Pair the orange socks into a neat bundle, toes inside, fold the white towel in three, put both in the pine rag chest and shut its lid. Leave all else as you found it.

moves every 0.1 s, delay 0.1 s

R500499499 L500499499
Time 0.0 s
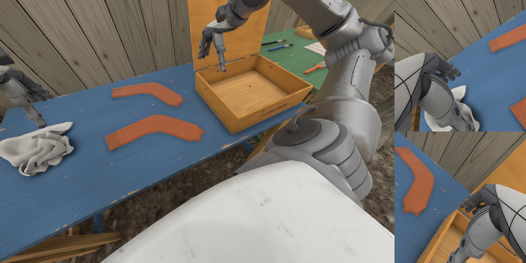C555 R512565375500600500445500583104t509490633i525612635m507613635r489613631e607546346 L393570320500600500555500416104t509510633i525388635m507387635r489387631e352544232 E466554

R500498498 L500498499
R500494498e498497502 L500494499e500496501
R500489499e499491501 L500489498e500491501
R500483499e499485501 L500484498e500485500
R500479498e498483502 L500480498e500482501
R500474498e497479502 L500475499e500478502
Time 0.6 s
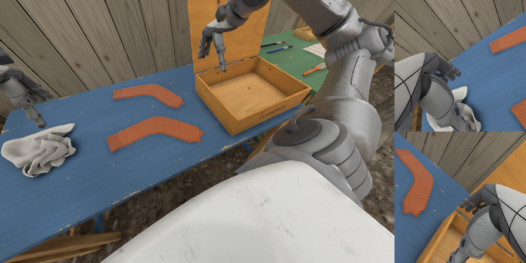C555 R512564375500600500445500583104t509490633i525612635m507613635r489613631e607544346 L393569320500600500555500416104t509510633i525388635m507387635r489387631e352543232 E466554

R500474499e498478502 L500474499e500477502
R500474499e498478502 L500474499e500477501
R500477499e498480502 L500477499e500479501
R500477499e498479502 L500476499e500479501
R500477499e499479501 L500477498e500478501
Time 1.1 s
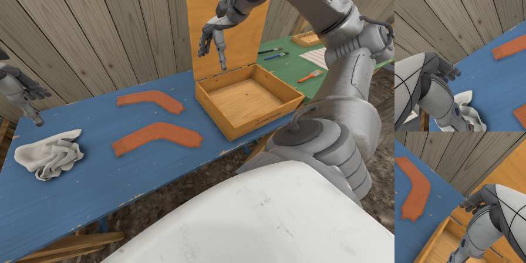C555 R512564375500600500445500583104t509490633i525612635m507613635r489613631e607544347 L393568320500600500555500416104t509510633i525388635m507387635r489387631e352542232 E466554

R500475498e499478501 L500476498e500477500
R501479498e499482501 L500480498e500481500
R501482499e499484501 L500482499e500484501
R500482499e498484502 L500482499e500484501
R500480499e498483502 L500480499e500483501
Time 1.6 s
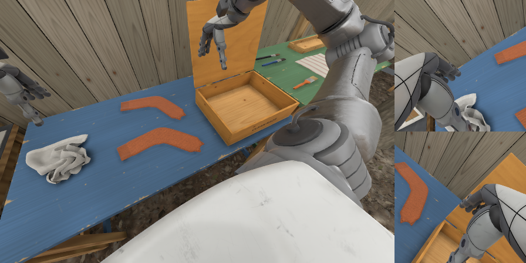C555 R513563375500600500445500583104t509490633i525612635m507613635r489613631e607544346 L393567320500600500555500416104t509510633i525388635m507387635r489387631e352542232 E466554

R500481498e498484502 L500481498e500483501
R500479498e498482502 L500479498e500481501
R500479498e499480502 L500479498e500480500
R500477499e498478501 L500477499e500478501
R500479499e498481502 L500480499e500481501
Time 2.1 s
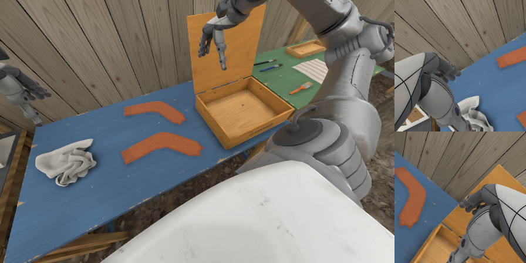C555 R512564375500600500445500583104t509490633i525612635m507613635r489613631e607544346 L393568320500600500555500416104t509510633i525388635m507387635r489387631e352542232 E466554

R500478498e498481502 L500478499e500481501
R500479498e499482502 L500479498e500482501
R500477498e498480502 L500477498e500479500
R500480498e498482502 L500481498e500482500
R500481499e499483501 L499481499e500483501
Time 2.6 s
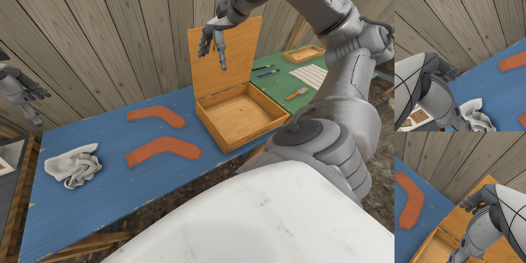C555 R512563375500600500445500583104t509490633i525612635m507613635r489613631e607545346 L393568320500600500555500416104t509510633i525388635m507387635r489387631e352543232 E466554

R500483499e499485502 L500484499e500485501
R500481499e499483501 L500481499e499482501
R500482498e500482501 L500482498e500482500
R501485498e500484501 L500485498e500485500
R501490498e499491501 L500491498e500491501
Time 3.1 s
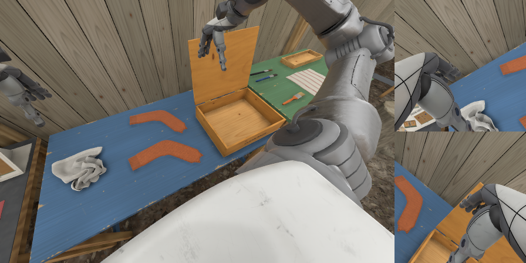C555 R512564375500600500445500583104t509490633i525612635m507613635r489613631e607544346 L393569320500600500555500417104t509510633i525388635m507387635r489387631e352543232 E466554

hold
hold
hold
hold
hold
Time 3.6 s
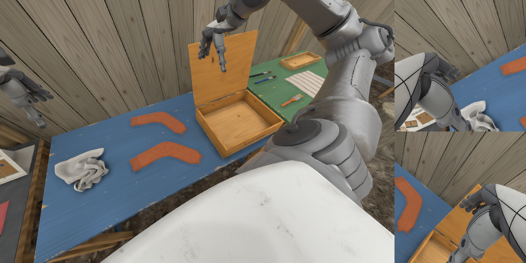C555 R513565375500600500445500583104t509490633i525612635m507613635r489613631e607546346 L393570320500600500555500416104t509510633i525388635m507387635r489387631e352544232 E466554

E503500
L500498498 E521500
E552501
E585502
E606503
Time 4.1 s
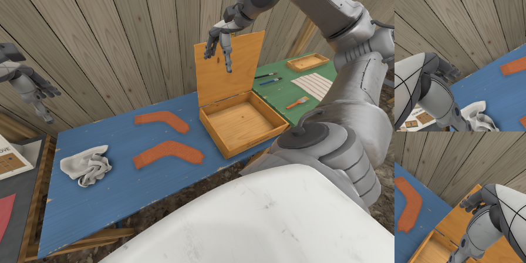C555 R522565374500600500451500587104t509490633i525612635m507613635r489613631e615546338 L399569327500600500549500413104t509510633i525388635m507387635r489387631e352544242 E470554

E608503
E588502
E555501
hold
hold
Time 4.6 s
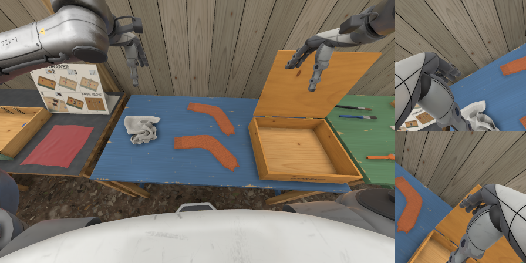C555 R586565346500600500498500600104t509490633i525612635m507613635r489613631e650545271 L455569363500600500502500400104t509510633i525388635m507387635r489387631e373544311 E499555

hold
hold
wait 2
B500498498
B502490486
B505479470
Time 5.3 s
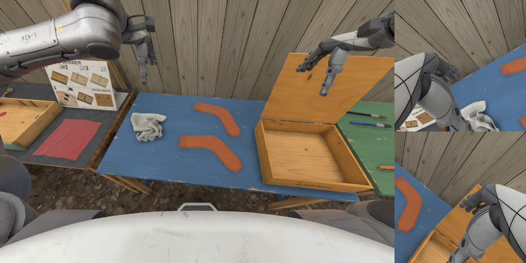C555 R588565345500600500500500600104t509490633i525612635m507613635r489613631e651545268 L458569364500600500500500400104t509510633i525388635m507387635r489387631e375544314 E500555

B507471460
B506473464
B503484479
hold
hold
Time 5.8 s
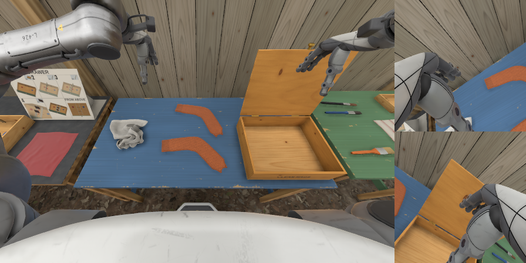C556 R587566344498600499500501600104t509490633i525612635m506613635r489613631e646545267 L457569364498600499500499400104t509510633i525388635m507387635r489387631e370544312 E500555

hold
hold
hold
hold
hold
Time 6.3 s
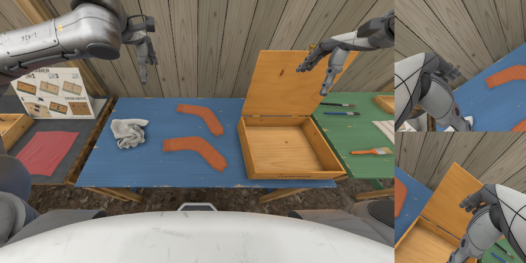C555 R588565345500600500500500600104t509490633i525612635m507613635r489613631e652546268 L458569364500600500500500400104t509510633i525388635m507387635r489387631e376544314 E500555

hold
hold
hold
hold
R499501499500501501500
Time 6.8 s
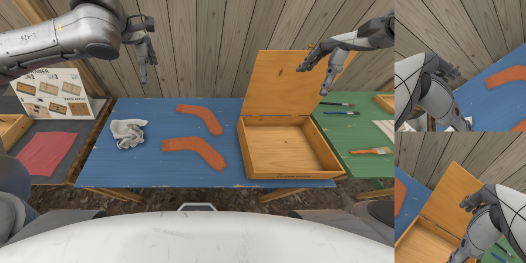C555 R588565345500600500500500600104t509490633i525612635m507613635r489613631e651545268 L458569364500600500500500400104t509510633i525388635m507387635r489387631e375544314 E500555

R495502498499501504500
R489503498498502507500e500503503
R484504498498504510500e498502505
R478506498497506513500e498504507
R473507497495507516500e498504508
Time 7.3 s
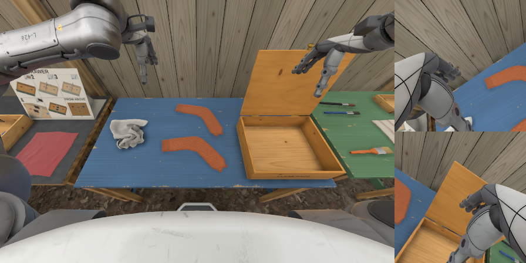C555 R584566344491600498503503600104t509490633i525612635m507613635r489613631e650546269 L458569364500600500500500400104t509510633i525388635m507387635r489387631e375544314 E500555

R470508497493508519500e498504508
R467508495492510522500e497505508
R463506494489512525500e498506508
R460506493486514527500e497509511
R458505493483516528500e497510512
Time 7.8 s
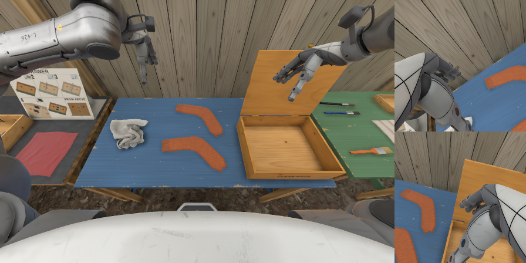C555 R566570342457589489516519597104t509490633i525612635m507613635r489613631e650548272 L458569364500600500500500400104t509510633i525388635m507387635r489387631e375544314 E500555

R457503493480518530500e496507511
R457501492476520531500e496508511
R458499492471522531500e496509513
R459498493467524531500e495509514
R461498495463525531500e494508515
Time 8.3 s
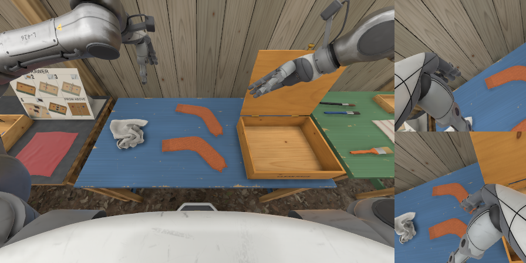C555 R541570339411544485523570568104t509490633i525612635m507613635r489613631e647552279 L458569364500600500500500400104t509510633i525388635m507387635r489387631e375544314 E500555

R464498497458527530500e494508514
R467500499454528528500e493509515
R470502501450528526500e494509514
R473506503447528524500e492507516
R476510505443528522500e492507516
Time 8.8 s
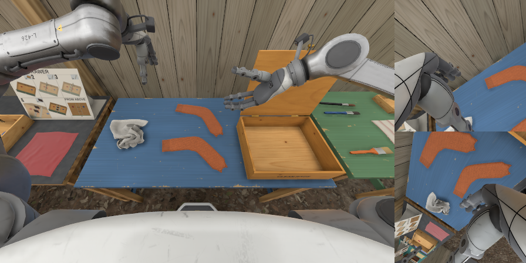C555 R525568340401498515498600499104t509490633i525612635m506613635r489613631e645555284 L458569364500600500500500400104t509510633i525388635m507387635r489387631e375544314 E500555

R479514506440529520500e492509515
R481517506439529519500e491508515
R481519509437529519500e489509517
R479514523437532523500e486515521
R480505543443536526500e482518525
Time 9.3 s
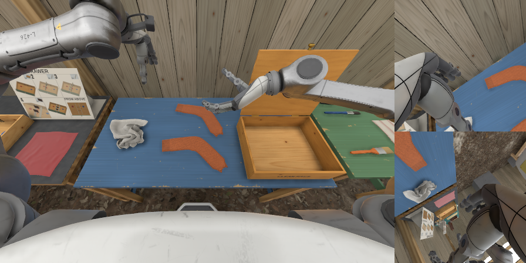C555 R514577347426514566441534427104t509490633i525612635m506613635r489613631e639559294 L458569364500600500500500400104t509510633i525388635m507387635r489387631e375544314 E500555

R484506555450539526500
R490513556454539524500
R496524551456539522500
R500534543457538518500e479522520
R503543534459536515500e476521520
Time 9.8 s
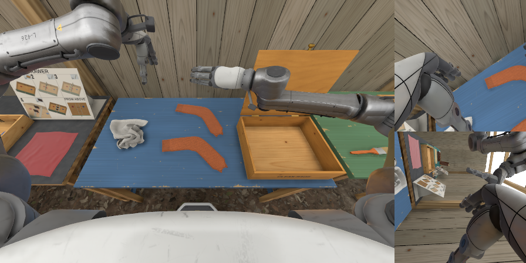C556 R509587374462556574411455489104t509490633i525612635m506613635r489613631e629568306 L458569364500600500500500400104t509510633i525388635m507387635r489387631e375544313 E500555

R504548525462534512500e478518518
R505551517465534509500e478517517
R506551509468532506500e478514516
R507549501471529503500e478512515
R508545496475527500500e480509514
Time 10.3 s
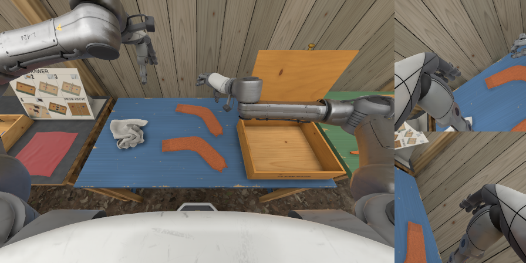C556 R512611382482588544433456560104t509490633i525612635m506613635r489613631e621574313 L458569364500600500500500400104t509510633i525388635m507387635r489387631e375544313 E500555

R508541492478524499500e481509512
R508536490481522498500e482507511
R508531488484519496500e484505510
R507525488487516496500e486505508
R506519489490512496500e489504506
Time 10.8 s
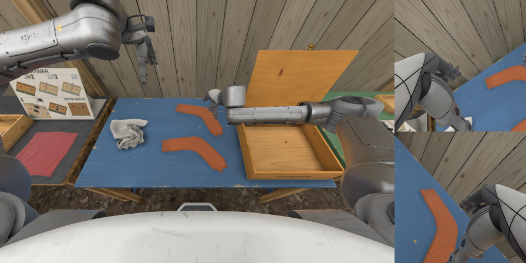C556 R517633377496599510469489594104t509490633i525612635m506613635r489613631e611579319 L458569364500600500500500400104t509510633i525388635m507387635r489387631e375544313 E500555

R504514490492509497500e491503505
R503509493495506498500e493502504
R502504496497504498500
hold
R500499499500500500500
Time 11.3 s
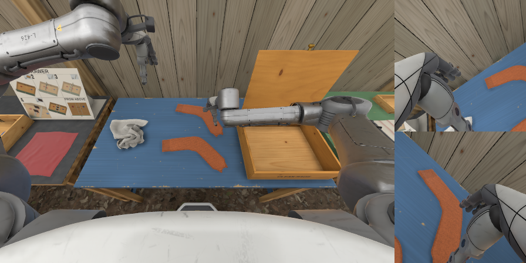C556 R519639373500600500481500598104t509490633i525612635m506613635r489613631e609580320 L458569364500600500500500400104t509510633i525388635m507387635r489387631e375544313 E500555

hold
hold
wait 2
R501498498
hold
hold
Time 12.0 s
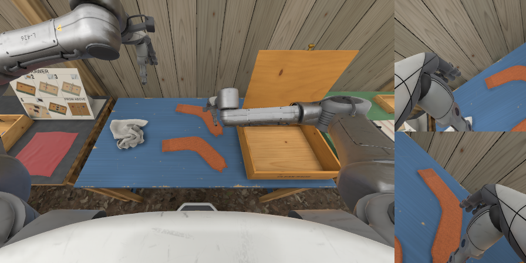C556 R519639373500600500481500598104t509490633i525612635m506613635r489613631e609580320 L458569364500600500500500400104t509510633i525388635m507387635r489387631e375544313 E500555

L501500499
R501500499t501503501i500496501m500496500r500496500 L501504502t501496501i500504501m500504500r500504500
R501502499t501507501i500493501m500493500r500493500 L502510506500501500500t501493501i500507501m500507500r500507500
R502505499t502510501i500490500m500490500r500490500 L503520512t502490500i500510500m500510500r500510500
R503507499t502511500i500490499m500489500r500490500 L503529517500502500500t502490500i500510500m500511500r500510500
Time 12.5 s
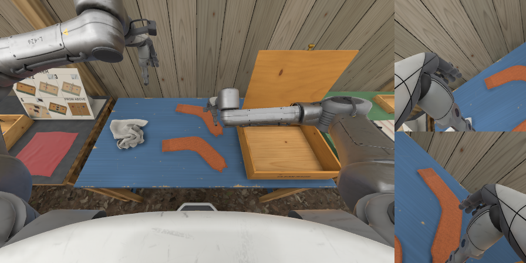C555 R519640373500600500481500598095t509495634i525606636m506607635r489608631e609580320 L458572366500600500499500400095t510504634i525394636m506393635r489392631e375545314 E500555

R504509499t502509499i500491499m500489500r500489500 L504537522t502490500i500510500m500511500r500511500
R504510499t501509500i500491500m500489500r500489500 L505542525501503500500t502490500i500510500m500511500r500511500
R504511498t501509500i500490500m500489500r500489500 L505545527501503500500t502490500i500510500m500511500r500511500
R504511498t502510500i500489500m500489500r500489500 L505545527501503500500t502490500i500510500m500511500r500511500
R504511499t502510500i500489500m500489500r500489500 L505545527501503500500t502490500i500510500m500511500r500511500
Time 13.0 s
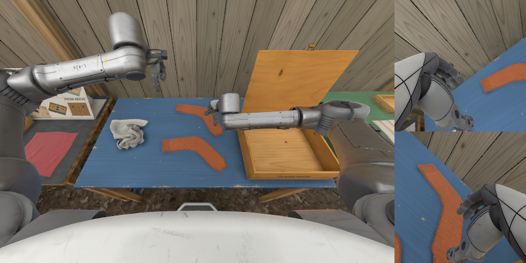C556 R521645373500600500481500598063t512510634i525590635m506590635r489590631e610583318 L460593379500600499495499400062t512488634i525410636m506410635r489410631e378558316 E500555

R504511499t502510500i500489500m500489500r500489500 L505545527501503500500t502490500i500510500m500511500r500511500e512526505
R504511499t502510500i500495500m500495500r500495500 L505546527501503500500t501491500i500506500m500505500r500505500e513525505
R504511499t500503500i500495500m500496500r500496500 L506545528501503499500t500498500i500505500m500504500r500504500e514524505
R504511499t500503500m500498500 L505546528501502499500t500498500
R504511498i500498500 L505544528501502500500t500498499i500504499
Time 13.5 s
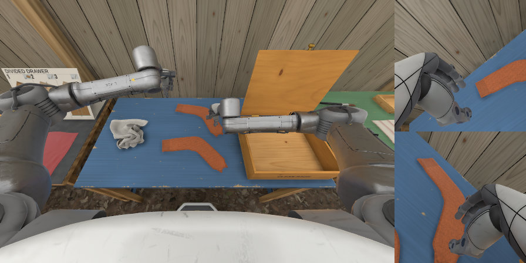C556 R523651373500600500481500598039t514523634i525578635m506578635r489579631e611586316 L463616393500600499489499401039t514477634i525422636m506422635r489421631e384571319 E500555

R504511498t501511498i500495499m500496499 L505545527501503500500t501491498i500507498m500503499
R504511499t500501500i501500500m500499500e499504499 L505545527501503500500t500499500i500500499m500501500
R503511499i500501500e499503499 L505545527502503499500t500498500i500501500m500501500
R504511499t499496501m500502501 L505545527502503499500t499503501i500496501m500499500
R504511499m500501500 L505544528501503500500m500499500
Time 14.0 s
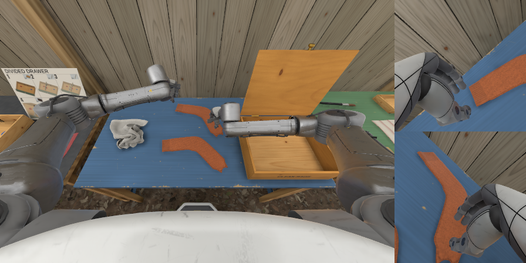C556 R525657373500600500481500598034t514526634i525576635m506576635r489578631e611589314 L466640408500600499484499401032t515473633i525426635m506424635r489422631e395583322 E500555

R504511499 L505544527501502500500
R503509499 L505539524502502500500
R503508499 L504533521502502500500e531512507
R502505499 L502523515
R501503498 L501515510501501499500
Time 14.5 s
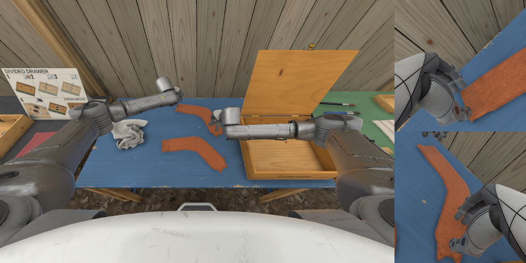C556 R526663373500600500481500598036t514525634i525577635m506576635r489578631e611592312 L468661421499600499480499402035t514475634i525423635m506423635r489423631e411592325 E500555

R500501498 L500506504
L500501501501500500500
hold
hold
hold
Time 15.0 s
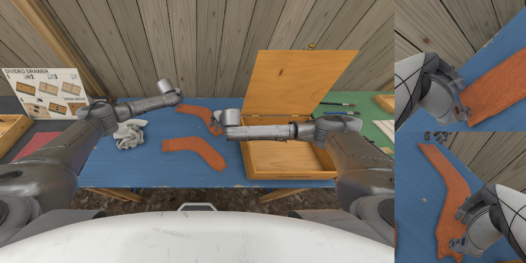C556 R527663373500600500481500598036t514525634i525577635m506576635r489578631e611593312 L468663423500600500479500402035t514475634i525423635m506423635r489423631e413593325 E500555

hold
L500498498
hold
L500498498
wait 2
R499504500 L499504498
R498510500 L498510498
R497516499 L497516498
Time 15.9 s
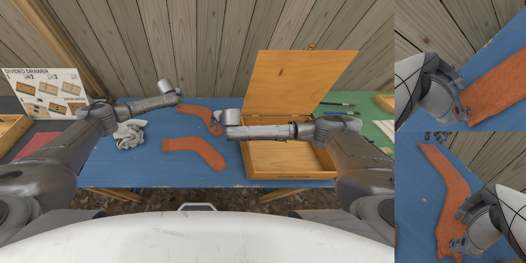C556 R526665373500600500481500598036t514525634i525577635m506576635r489578631e611594312 L468664422500600500479500402035t514475634i525423635m506423635r489423631e414594325 E500555

R497519499 L497518499
R498518499 L498518499
R499515499e494507500 L499514499
R500511499 L500510498
R501511498 L500510498t500501500
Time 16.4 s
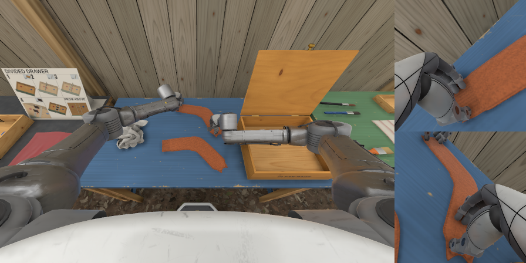C555 R525672373500600500481500598035t514524634i525576635m506576635r489578631e608598311 L467672423500600500479500402035t514475634i525424635m506424635r489423631e417597324 E500555

R500512499m500501501 L500511499
Ri500500501
Lt500501501m500499501
Ri501501501 Lt500498500r500503500
Rm501502501 Lt500493499i500502500m500501500r500505500
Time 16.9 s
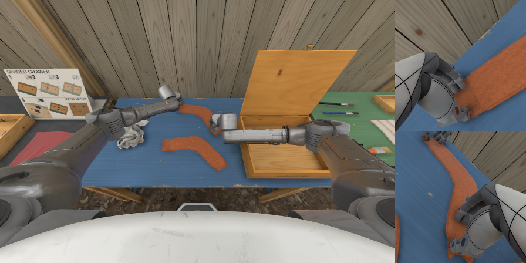C555 R525672375500600501481499598035t514524634i524575635m506575635r489578631e608598313 L467672425500600501479501402035t514475634i524424635m506424635r489423631e418598326 E500555

Ri501502501 Lt501490499i500504500m500502500r500505500
Rt500502501i501499501m500499501r500498500 Lt501487497i500506499m500503499
Rt500500501i500496500m500496500r500495500 Lt501483495i499510498m500505499r500502500
R501511499i500495500r500495500 L499509498t501485496i499510498m500505499r500502500
R501511499i500495500m500495500r500495500 L499508498t500490497i499508499m500504500r500502500
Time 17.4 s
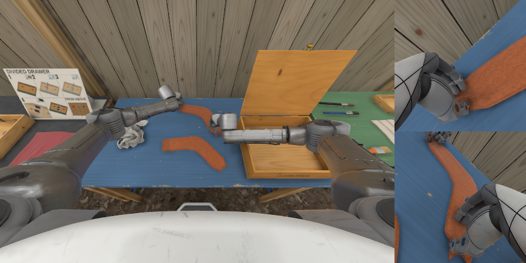C555 R525672375499600501481499598034t514524635i525574636m507574635r489575631e608598313 L467672425500600502479502402018t517462631i524428634m506428634r489428631e418598326 E500555

R501511500500500499500t500501499i500495500m500496500r500495500 L499507499t499495499i500505500m500503501r500503500
R501510500i500495500m500496500r500495500 L499506499t499496499i500505500m500503501r500504500
R501509500i500495500m500496500r500495500 L499506500t499496499m500503500
R501509500t500502500i500501500m500496500r500495500 L499505500t499495499i500505499m500503500r500503500
R501508500m500496500r500495500 L499505500t499494498i500505499r500503500
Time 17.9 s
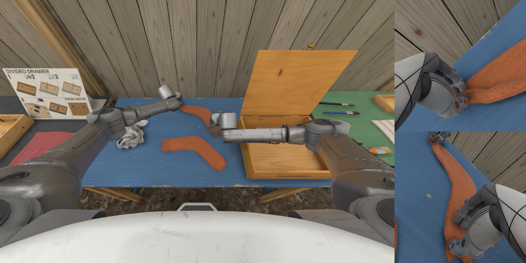C555 R525672376500600501481499598029t514522634i525567635m507567635r489567631e607598313 L468672425500600501479501402002t518454629i524437633m506434633r489433631e419598326 E500555

R501507500m500496500r500495500 L499504500t499493498m500502500
R501507501m500496500r500495500 L500504501t499493497i499505499m500503500r500502500
R501506501m500496500r500495500 L500503501t500492497r500502500
R501506501m500496501r500495500 L500503501t500491497i499505499
R500505502m500496501r500495500 L500502501t500491497m500502500r500502500
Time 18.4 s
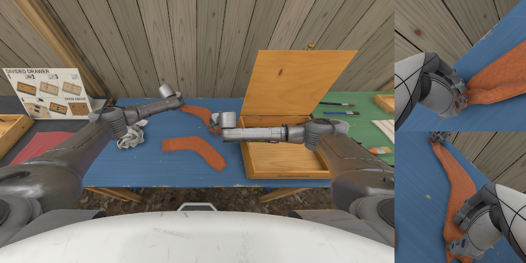C555 R525672377500600500481500598028t514521634i524567635m507562635r489560631e607597313 L468672426500600501479501402001t518454630i524438633m506437633r489436631e420597327 E500555

Rm500495500r500495500 L500502502t500491497i500506499
R501504501m500495500r500495500 L500502502t500490497m500503500
R501504501m500495500 L500501501t500489496r500501500
Rm500495500 L500501500t500488496i499507498m500504499r500502500
R500501500t501506500i501502501m499500500r500504500 L500500500t500488496
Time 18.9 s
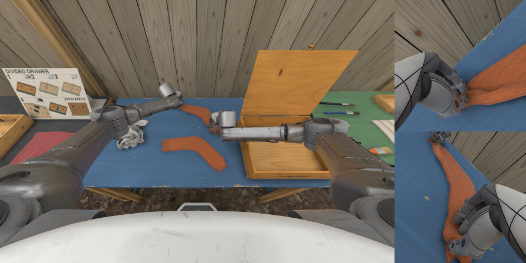C555 R525672378500600500481500598024t514521634i524567635m507555635r489552632e606597313 L468672427500600500479500402000t518455631i524439634m506438634r489439631e422596327 E500555

R501496499t502515498i500497499m499498499r500505500 L500494499t500488496m500504499
R501488499t502522496i499491498m499496498r500504500 L500486499t501487495i499508497r500501500
R500478499t502524493i499488496m500493497r499500500 L499477499t501487495i499509497m500505498r500502500e492487504
R499472498t501516495m500494498r500498500 L500472498t501487495i499510497
R500475498t500512496i500494498m500493497r500497500e503484507 L499474497t501487495
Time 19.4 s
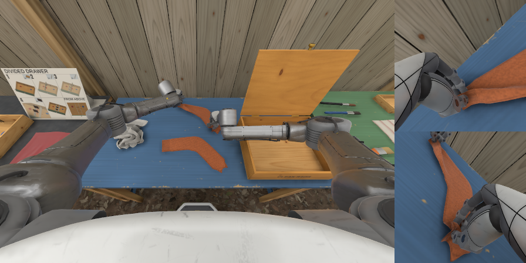C556 R525667377500600500481500598000t517540632i524560633m506552634r489556632e608595313 L468667426500600500479500402000t518454632i524438635m506438635r489441631e419594326 E500555

R500483499t500511496i499495499 L500482497t501487495m500506498
R500492500t500512496i499494499m499492497r500497500 Lt501486495
Rt500513496 Lt501486495r500501500
Rt501513495i499494498 L500499499t501486494i499511496
R500499498t501514495i499493498 Lt501486494m499507498
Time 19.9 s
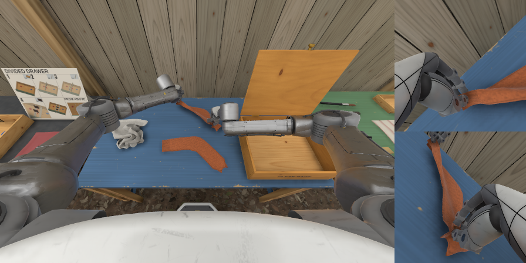C556 R525660377500600500481500598000t517541632i524557633m506552636r489552632e609590315 L468660426500600500479500402000t518454632i525438635m507438635r489442631e415590327 E500555

R500499498t501514495 Lt501486494i498511496r500501500
Rt501514495 Lt501485494
Rt501515495i499493497 Lt501485494i498511496m500507497
Rt501515495 Lt501485494
Rt501515495 Lt501485494
Rt501515495i499492497 Lt501485494r500501500
Rt501515495 Lt501485494i498512496
R501494498500499500500t501515495 L500494496500499500500t501485494
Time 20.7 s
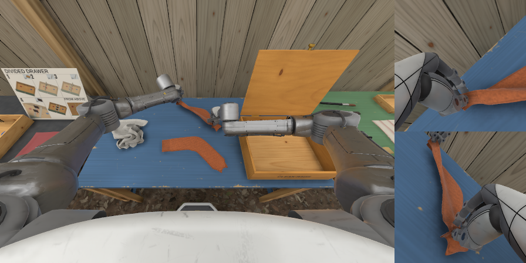C556 R525660377500600500481500598000t517541632i524557634m505552636r489551632e609590315 L468660426500600500479500402000t518454632i525439635m506439635r489444631e415590327 E500555

R502487496500497500500t501515494 L501487493500497500500t501484494
R504474493500495500500t501515494 L501474487500495500500t501484493m500507497
R506462489500493500500t501515494 L501462481500492500500t501484493i498512495
R509456486500491500500t501515494e520466499 L501456474500491500500t501484493e479485498
R511458483500490500500t501515494e522464496 L502457469500491500500t501484493
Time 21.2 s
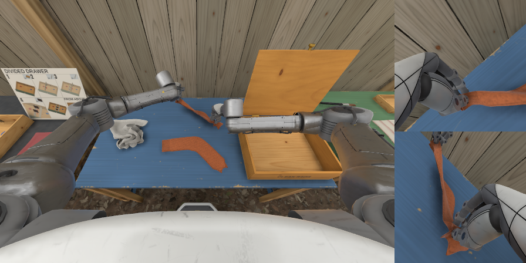C556 R526651374500600500475500597000t517542633i524557634m505552636r489551632e614584314 L468651422500600500486500401000t518454633i525439636m506439636r489445631e409588326 E500555

R513467479500491500500t501515494 L502467461499491500500t501484493
R515478474499491500500t501515494 L502478453499491500500t501484493
R517486471499492500500t501515494 L502487447499492500500t501484494
R518491469499492500500t501515494 L502491444499492500500t501484494e483506488
R515496467500493500500t501515494 L501496444499493500500t501484493e485507488
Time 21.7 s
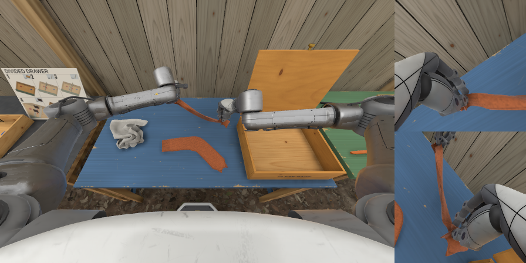C556 R534636362500600501458499591000t517542633i524557634m505552636r489551632e629569306 L469635399500600501503501400000t518454633i525440635m506441635r489445631e395587320 E500555

R511501466500494500500t501515494 L499501446499494500500t501484493r500501500e486509487
R503508465499496500500t501515494 L494509450t501484493e486512484
R494515464t501515494 L490516455498498501500t501484493e485514482
R488521463t501515494 L487523459t501484493e484515480
R486524463t501515494 L486526461t501484493e484516478
